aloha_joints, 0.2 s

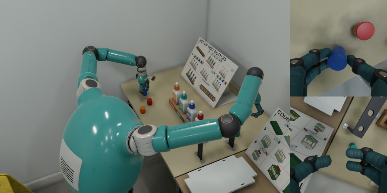R joints 109 71 -73 69 99 -100 -79, 585 -359 1033, 1 -1 -100, -21 98 -1, 22, tips 0 -20 129, 12 19 131, -12 19 130. L joints 89 83 -79 105 -91 73 -105, 485 337 843, 4 3 -100, -85 -52 -5, 25, tips 0 21 145, 12 -21 147, -12 -21 146. Torso joints 432. Base. Camera -435 -943 2078, 45 63 -63, 77 -63 -8
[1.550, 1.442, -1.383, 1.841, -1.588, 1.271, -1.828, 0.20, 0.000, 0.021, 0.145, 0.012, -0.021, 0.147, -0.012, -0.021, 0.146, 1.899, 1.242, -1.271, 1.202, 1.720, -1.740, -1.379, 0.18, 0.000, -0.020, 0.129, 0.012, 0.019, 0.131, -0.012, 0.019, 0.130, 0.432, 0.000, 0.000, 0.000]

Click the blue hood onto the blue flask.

[1.627, 1.375, -1.347, 1.863, -1.565, 1.369, -1.677, 0.08, 0.000, 0.002, 0.137, 0.012, -0.005, 0.141, -0.012, -0.007, 0.141, 1.898, 1.242, -1.271, 1.202, 1.720, -1.740, -1.379, 0.18, 0.000, -0.021, 0.129, 0.012, 0.019, 0.131, -0.012, 0.019, 0.131, 0.432, 0.000, 0.000, 0.000]
